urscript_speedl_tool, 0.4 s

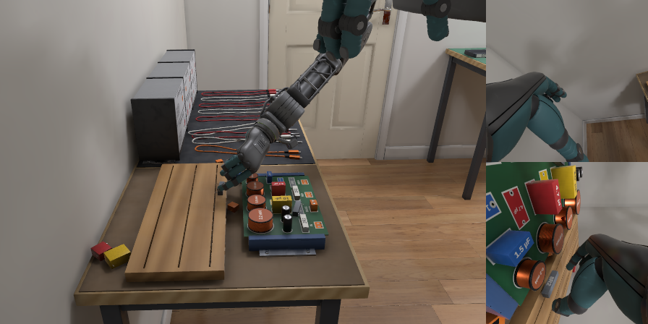R -50 458 812, -79 62 2, -4 -1 -100, 37, tips 15 11 124, 15 83 126, 7 44 74, -10 40 66. L 118 55 339, 0 100 0, 90 0 43, 96, tips 15 12 123, 21 -106 124, 4 -106 125, -13 -107 122. Base. Camera 514, 0 45 89, 100 1 0

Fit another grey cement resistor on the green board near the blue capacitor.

speedl(in_tool([0.007, -0.005, 0.001, 0.01, -0.03, 0.01]), a=5) # right
rq_move(155) # right
set_thumb([0.000, 0.000, 0.000]) # right
set_index([0.000, 0.000, 0.000]) # right
set_middle([0.000, 0.000, 0.000]) # right
set_ring([0.000, 0.000, 0.000]) # right
speedl(in_tool([0.000, 0.000, 0.000, 0.00, 0.00, 0.00]), a=5) # left
rq_move(0) # left
set_thumb([0.000, 0.000, 0.000]) # left
set_index([0.000, 0.000, 0.000]) # left
set_middle([0.000, 0.000, 0.000]) # left
set_ring([0.000, 0.000, 0.000]) # left
set_base([0.000, 0.000, 0.000])
